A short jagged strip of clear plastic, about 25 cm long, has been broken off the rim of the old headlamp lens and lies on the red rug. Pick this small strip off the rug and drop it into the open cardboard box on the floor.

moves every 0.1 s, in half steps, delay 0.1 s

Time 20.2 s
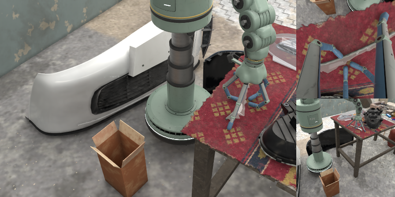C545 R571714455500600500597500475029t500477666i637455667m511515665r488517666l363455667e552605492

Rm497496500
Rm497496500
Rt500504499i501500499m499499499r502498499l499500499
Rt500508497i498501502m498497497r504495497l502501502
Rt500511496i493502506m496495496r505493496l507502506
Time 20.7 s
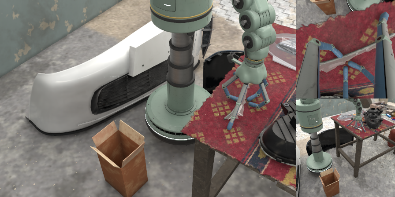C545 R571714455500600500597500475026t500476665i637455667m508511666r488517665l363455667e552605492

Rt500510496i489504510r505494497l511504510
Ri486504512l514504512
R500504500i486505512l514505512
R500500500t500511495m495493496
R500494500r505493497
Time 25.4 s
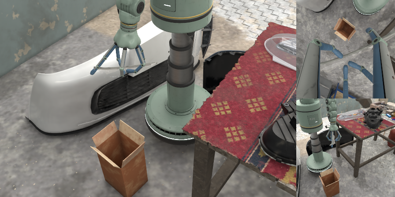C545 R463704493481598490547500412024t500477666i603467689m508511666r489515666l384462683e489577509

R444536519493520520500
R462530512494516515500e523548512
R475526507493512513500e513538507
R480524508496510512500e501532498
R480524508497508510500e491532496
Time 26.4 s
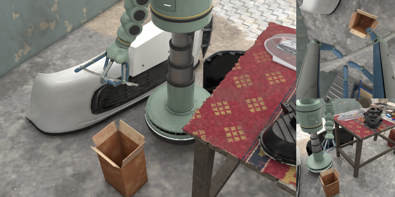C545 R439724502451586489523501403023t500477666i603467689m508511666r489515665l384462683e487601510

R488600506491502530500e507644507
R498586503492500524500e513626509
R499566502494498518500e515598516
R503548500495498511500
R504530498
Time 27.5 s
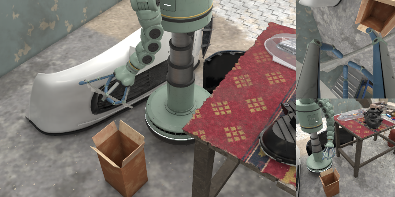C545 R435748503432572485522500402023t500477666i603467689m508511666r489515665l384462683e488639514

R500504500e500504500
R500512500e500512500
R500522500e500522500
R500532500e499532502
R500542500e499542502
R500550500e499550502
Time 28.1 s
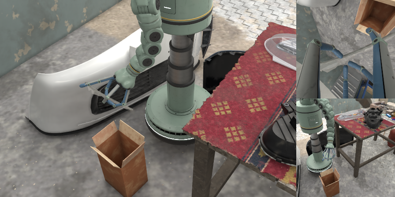C545 R435752503432572485522500402023t500477666i603467689m508511666r489514665l384462683e488644514

R500550500e499550502
R500548500e499548502
R500544500e500544500
R502542501e500542500
R502542501t500512494m496492496r504494497e500542500
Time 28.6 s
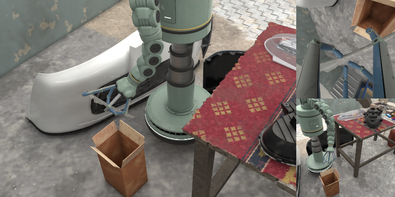C545 R435766503432572485522500402023t500477666i603467689m508511666r489514665l384462683e488657514

R500546500m496492496r504494497e500548500
R500546500m496492496r504494497e500548500
R500546500m496492495e500546500
R500544500m496492495r504494496e500544500
R500540500m496492495r504494496e500542500
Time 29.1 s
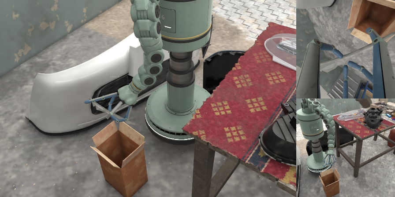C545 R435778503432572485522500402023t500477667i603467689m508511666r489515666l384462683e488669514

R500540500m496492495r504494496e500540500
R500542500m496492495e500542500
R500542500m496492495r504494497e500542500
R500542500m496492495r503494497e500542500
R500542500m496492495r503494497e500542500
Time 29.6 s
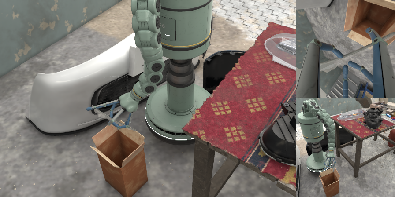C545 R435789503432572485522500402023t500477667i603467689m508511666r489514666l384462683e488680514

R500542500m496492495r503494496e500542500
R500540500m496492495r503494497e500540500
R500538500m496492495r503494497e500540500
R500534500m496492495r503494497e501534498
R500524500m496492495r503494497e500524497
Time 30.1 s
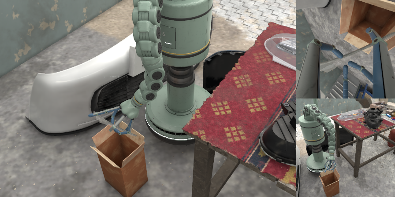C545 R435800503432572485522500402023t500477667i603467689m508511666r489515666l384462683e488691514

R500514500m496492495r503494497e500514497
Rm496492495r503494497
Rm496492495r503494497
Rm496492495r503494497
Rm496492495r503494497
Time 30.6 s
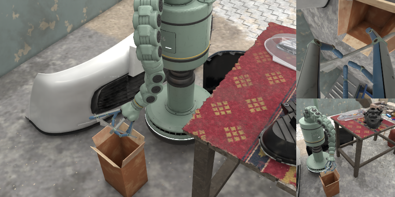C545 R435804503432572485522500402023t500477667i603467689m508511666r489515666l384462683e488694514

R500500500m497492495r503494497
Rt500507496m498495497r502497498l499500499
Rt500501500m500499500r500499500l499500500
Rt500499500m501501500r499501500l499500500
Rt500498500r499502500
Rt500497500m502502500r498502500
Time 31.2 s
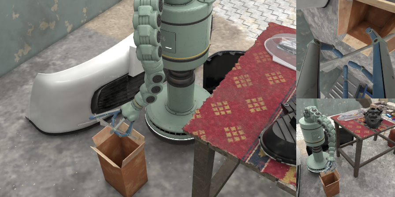C545 R435804503432572485522500402024t500477667i603467689m508511667r489515666l384462684e488695514

Rt500496500i510497495m504506500r497504500l494498496
Rt500493501i520494489m508512500r494508500l491497494
Rt500495499i520494488m507510499l485495488
Rt500498499i519494487l490497492
Rt500501498i516495488l489496491
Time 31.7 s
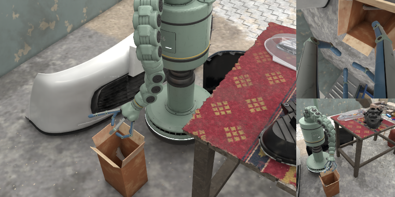C545 R435804503432572485522500402044t500469667i620461680m516522666r484523666l376460678e488695514

R500494500i512496491l492497492
R500480500501500496500t500501500i507498494l493498494
R500464500501500491500i503499497
R502446501503500485500
R508436503506500477500i505498495
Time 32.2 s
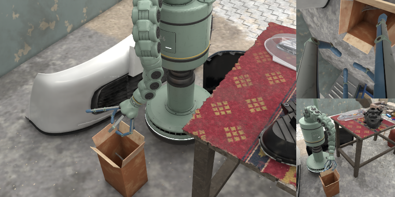C545 R435798503436575485522499402046t500471666i634456669m517524666r483524666l361455665e487689513

R510426500507502473500i505498495
R515428503508502471500
R520438507509502474500l499500499
R520452507507502480500
R516468505505500486500
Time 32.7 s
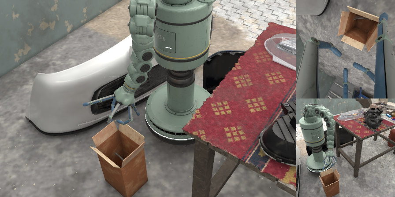C545 R440781504453588489522499402046t500471666i636456668m517524666r482524666l363455667e484662511

R509478504l498499498
hold
hold
R502500501
hold
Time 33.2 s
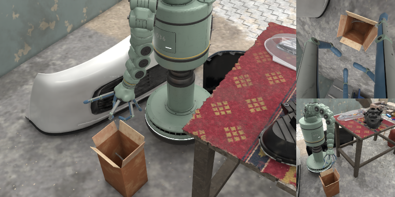C545 R442778504457590490522500402046t500471666i636456668m517524666r482524666l361455665e484655511

hold
hold
hold
hold
hold
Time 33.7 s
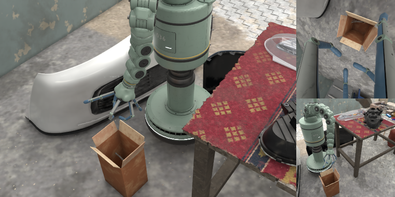C545 R442778504457590490522500402046t500471666i636456668m517524666r482524666l361455665e484655510

hold
hold
hold
hold
hold
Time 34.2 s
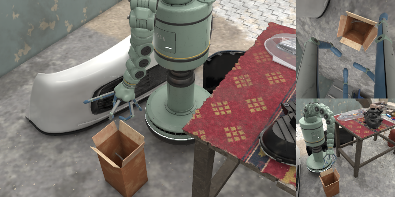C545 R442778504457590490522500402046t500471666i636456668m517524666r482524666l361455665e484655510

done
